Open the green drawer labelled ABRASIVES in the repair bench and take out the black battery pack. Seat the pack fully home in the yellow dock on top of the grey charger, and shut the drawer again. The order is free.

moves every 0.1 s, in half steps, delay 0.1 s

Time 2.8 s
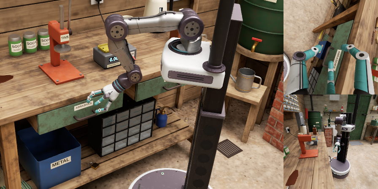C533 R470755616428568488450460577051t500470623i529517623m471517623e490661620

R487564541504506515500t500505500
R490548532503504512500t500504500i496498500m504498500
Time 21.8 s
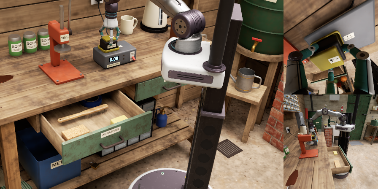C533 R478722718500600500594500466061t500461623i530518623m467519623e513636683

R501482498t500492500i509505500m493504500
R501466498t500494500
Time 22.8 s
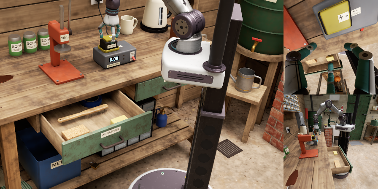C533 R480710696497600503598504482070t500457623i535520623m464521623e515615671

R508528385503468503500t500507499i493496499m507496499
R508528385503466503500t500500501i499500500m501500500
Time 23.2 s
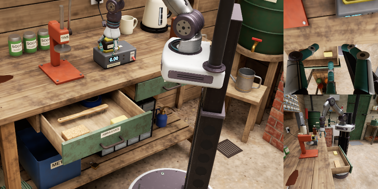C533 R482716673493600504600507505059t500462623i530518623m469518622e512610660

R508530385501462504500t500501500
R510530389501460504500t500501500i499500500m501500500
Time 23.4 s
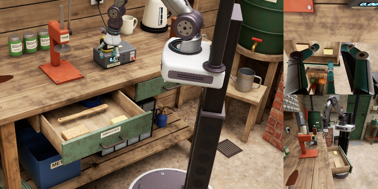C533 R483719662490599504598509518058t500463623i530517623m470517623e510609654

R508530391501460504500t500505499i493496499m507496499
R509528395501460504500t500501500i499500500m501500500
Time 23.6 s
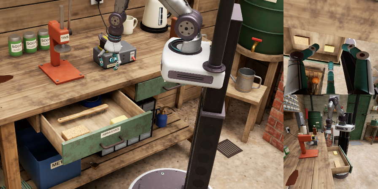C533 R484722651489599503594510532057t500464623i530517623m470518623e507610648

R508528398501460504500t500501500
R509528400501460504500i500500501m500500501
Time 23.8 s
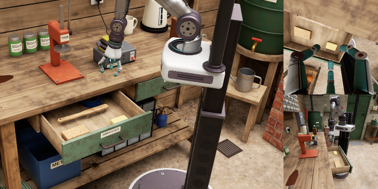C533 R485725641487599502589511545052t500465623i528516623m472516623e505612641

R509528400500460506500t500504499i494496499m506497499
R509530402500460506500t500503500i499499500m501499500
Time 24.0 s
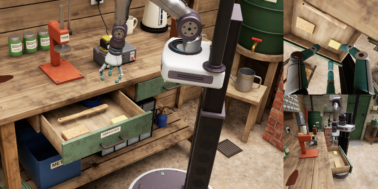C533 R485727631486599500581512557053t500465623i529516623m471517623e502614634

R509532402499460504500t500505499i494496498m506496498
R509532402499460504500t500503500i499500500m501499500
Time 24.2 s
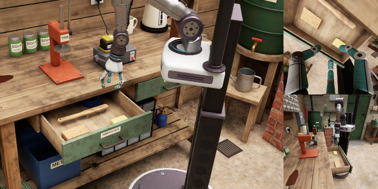C533 R486731621484599498572514568048t500468623i526515623m474515623e501617626

R511534401499460504500t500503500i494497499m506497499
R513536401499458504500t500501501i501501501m499501501
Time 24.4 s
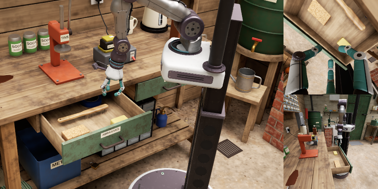C533 R487734611483598496562514577043t500470622i524514622m476514622e500620618

R515542400498460507500t500504500i495497499m505497499
R517548401496460509500t500500501i501501501m499501501
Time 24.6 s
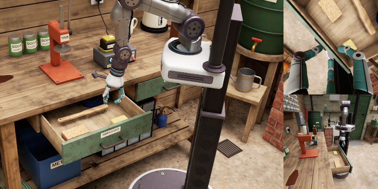C533 R488738602482598493550515585041t500471623i523513623m477513623e500624610

R518556405495462512500t500503499i495497499m504497499
R520562411494462514500t500503500i499500501m501500501
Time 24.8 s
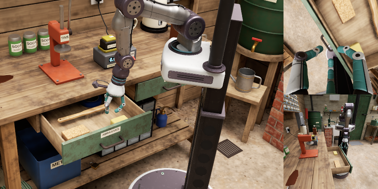C533 R490743592480597489537517591038t500472623i522513623m478513623e501629601

R523570422490466517500t500506498i494496498m506496498
R526576432488468522500t500503501i499499501m502499501
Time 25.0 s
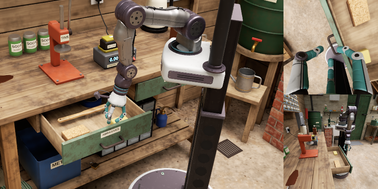C533 R492750583477596485524521595034t500475623i520512623m480512623e503636594

R528582444484472525500t500501500i497498499m503498499
R528586454483474528500t500508497i489494495m511494495
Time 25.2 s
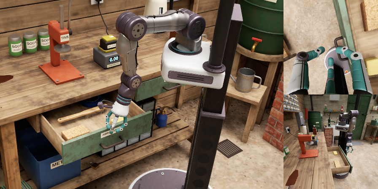C533 R494758576472593478512526596029t500477623i518510622m482510622e505645588

R528586467481476528500t500502500i498499500m502499500
R527584478481480528500t500508497i491495496m509495496
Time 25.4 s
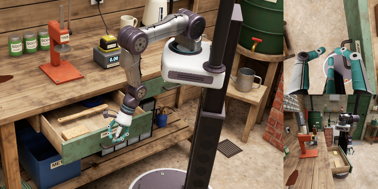C533 R497766572466589470501533595019t500481621i513507620m487508620e507656584

R523572487482484524500t500500502i502501503m498501503
R519556494485488519500t500501502
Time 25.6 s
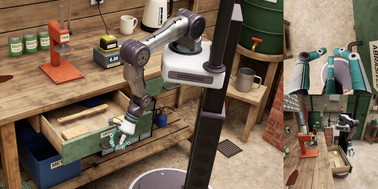C533 R499774569461584462491538592014t500483621i511506620m489506620e510669582

R514540498490492515500t500498502i502501502m498501502
R509526502493496510500t500509496i488493494m512493494
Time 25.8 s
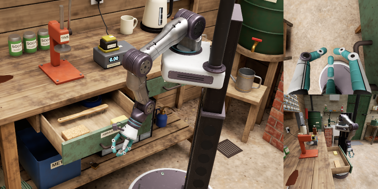C533 R501779569457579456485541590018t500482623i513508622m487508622e513678582

R505514503495498506500t500501500i501501501m499501501
hold
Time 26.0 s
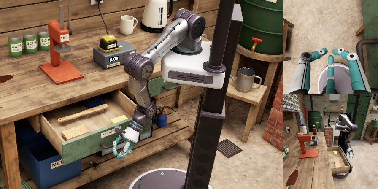C533 R502782568455577454483543589008t500487621i508505620m492505620e514683583

hold
hold
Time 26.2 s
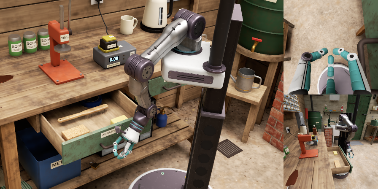C533 R502782568455576453482543588016t500484622i512507623m488507623e515684583

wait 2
R497498505
hold
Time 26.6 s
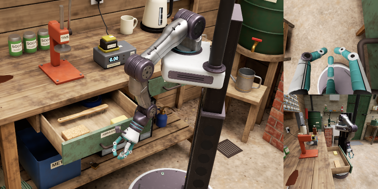C533 R502782568455576454482543588019t500484623i514508623m486508623e515684583

hold
hold
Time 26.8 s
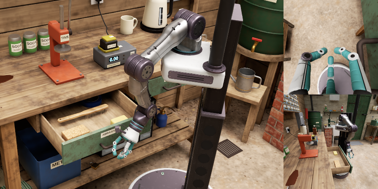C533 R502782569455576454482543588019t500484623i514508623m486508623e515684583

R491502513499500504500
R484502525501500510500
R478502531501500512500
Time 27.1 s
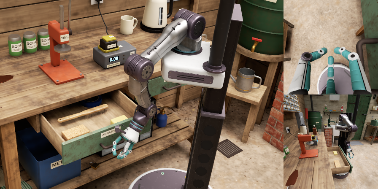C533 R501782569454576454482543588019t500484623i514508623m486508623e514684584

R476502534503502512500
R472504539506502513500
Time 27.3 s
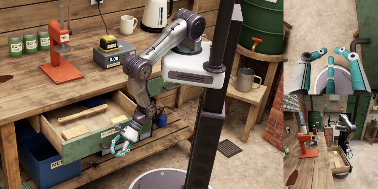C533 R499782572451574454480542589019t500484623i514508623m486508623e513686586

R468504547509500516500
R461508561514500519500i506504502
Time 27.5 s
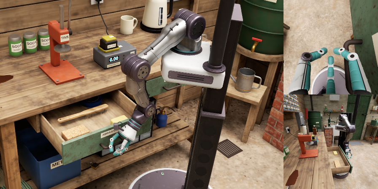C533 R496782575448573455479539589015t500484623i509505621m486508623e511687589

R456512571516502518500i511507504
R453514574518502518500i514508505
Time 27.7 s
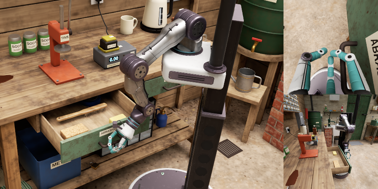C533 R493782579443570458475534591012t500484623i505503619m486508623e509689593

R451514575520502517500i515509505
R451514575521502517500i515509505
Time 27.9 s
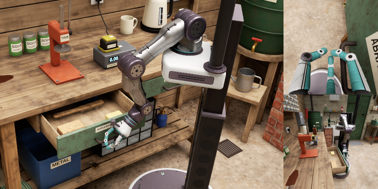C533 R488783586438569463473526593014t500484623i507504620m486508623e506690599

R450514573521502517500i515508505
R450512573523502516500i514508505
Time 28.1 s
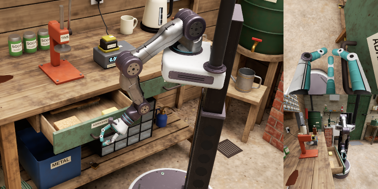C533 R483784593433567468472517594016t500484623i510506621m486508623e504692604

R448512573523502514500i514508504
R448510573523502514500
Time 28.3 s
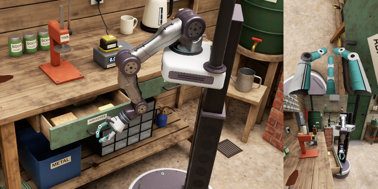C533 R478785600429565473471508595018t500484623i513507622m486508623e503693610

R448510571522504512500
R449508569522504510500
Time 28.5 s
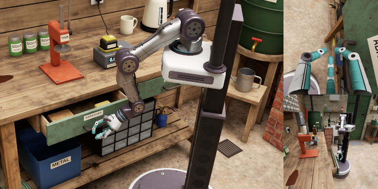C533 R474786606425563479471498596019t500483623i514508623m486508623e502695615

R452506566519504509500
R460506555516504506500i510506503
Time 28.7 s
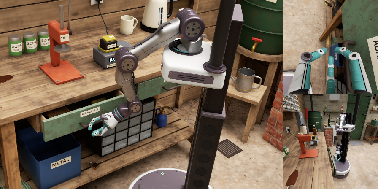C533 R469787613423561485472489595020t500483623i516509623m486508623e501696620

R467504545512504505500
R476504532507502502500i509505503
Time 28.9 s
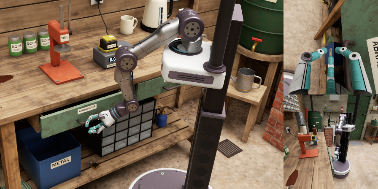C533 R465787618421560489473482595021t500483623i516509623m486508623e501697624

R481502526504502501500i508504503
R483502520502502501500i507504502
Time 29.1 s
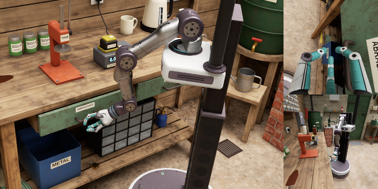C533 R463787621420559491474478594022t500483623i517510624m486508623e501697626

R484502517i506503502
R487502514500502500500i505503502
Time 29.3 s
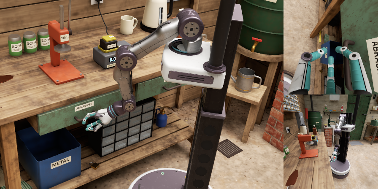C533 R462787622419559493475476594022t500483623i517510624m486508623e501697627

R489502512
Ri504502501
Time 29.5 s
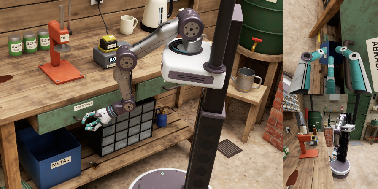C533 R461787623419558494475476594022t500483623i517510624m486508623e501698628

hold
Ri504502501
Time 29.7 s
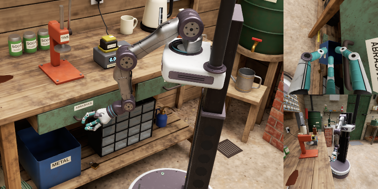C533 R461787623419558494475475593021t500483623i516509624m486508623e501698628

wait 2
R507502488497496497500i504502501
R521500471497492497500t500494500i509505501m494503500
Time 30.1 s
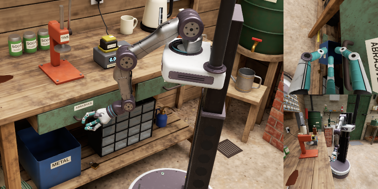C533 R461787623419558494475474593020t500483623i516509624m486508623e501698628

R530492458498488499500t500492500i507504500m493504500
R531484458498488501500t500495500i501501499m495503500
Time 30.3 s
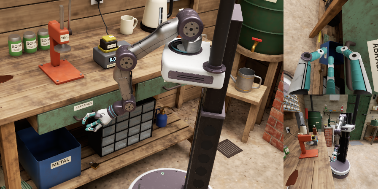C533 R463788621420559491472475593025t500482623i520511625m485509623e501697626

R526480461498488501500t500490500i505503499m490505500
R522478469498490501500t500494500i502501499m495503500
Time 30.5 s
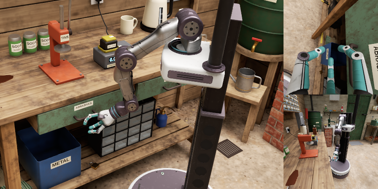C533 R466786617420559488468476592034t500477623i523513624m480511623e501696623

R518478476500492500500t500486500i511506499m487507500
R515478481500492500500t500496500i504502500m496503500
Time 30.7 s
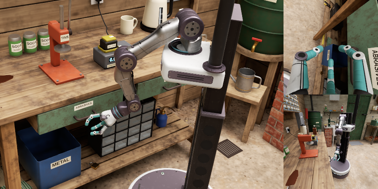C533 R468784613420559485465476591043t500472623i525514624m476514623e501695621

R515478481500492500500t500486500i513507500m487507500
R517478480500492500500t500495500i505503500m495503500
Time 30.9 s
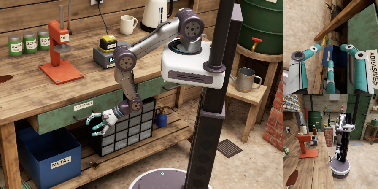C533 R470782611421559483462476590054t500465623i529517623m471517623e500693619

R517478480500492500500t500485500i513508500m487508500
R517478479498492501500t500496500i504503500m496503500
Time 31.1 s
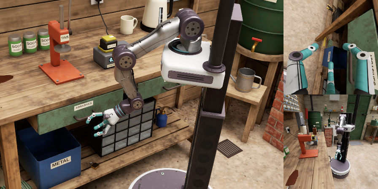C533 R471780609421559481460476588066t500460623i534520624m466520624e499692617

R515478479498492501500t500486500i513507500m487507500
R515480481500492500500t500493500i505503499m495503499
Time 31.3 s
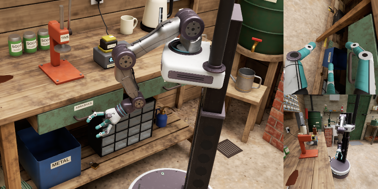C533 R473777607422559478458476587078t500454623i540523624m460523624e499690615

R514482483500494500500t500484499i514508499m486508499
R513484486500494500500t500492500i505503499m496503499
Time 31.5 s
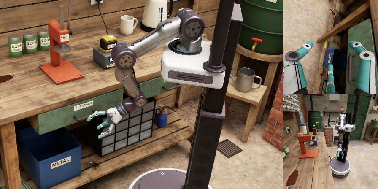C533 R474775605423559476455476586091t500447624i545526624m455526624e499689613

R510488491t500487500i513507500m487507500
R505492494500498500500t500493501i509505500
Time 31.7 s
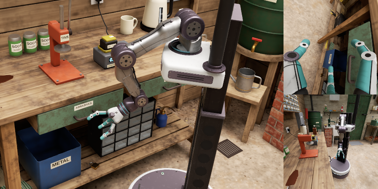C533 R476774603423559475454476585105t500439623i551529623m449529623e499687611

Rt500494500
R502498499
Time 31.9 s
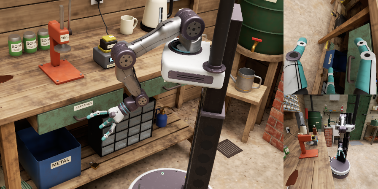C533 R476773602424559474453476585119t500433624i558533624m442533624e499687611

hold
hold
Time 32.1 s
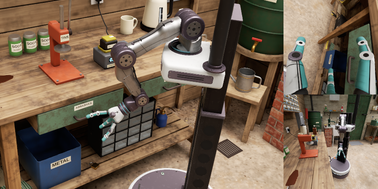C533 R476773602424559474453476585119t500431624i560535623m440535623e499687610

hold
hold
